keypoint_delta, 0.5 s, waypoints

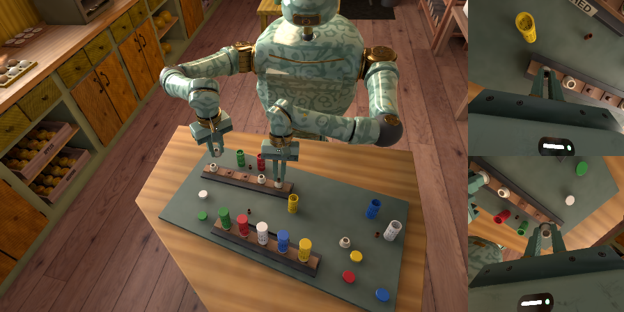R -122 629 604, 0 100 0, -88 0 -48, 20. L 65 734 566, -7 94 -35, -98 0 19, 10. Base. Camera 808, -8 74 67, 99 11 0

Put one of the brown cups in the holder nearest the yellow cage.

R499501498496500499505500503 L500501499504501502496501503 B500500500
